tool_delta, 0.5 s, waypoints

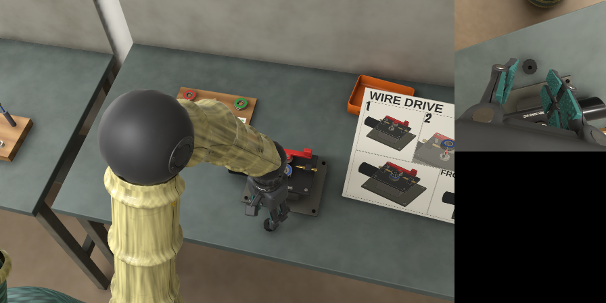R -8 1152 585, 0 100 0, -66 0 75, 50. Base. Camera 2084, -8 83 55, 100 10 0

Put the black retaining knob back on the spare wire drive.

R502499521500500472500 B500500500
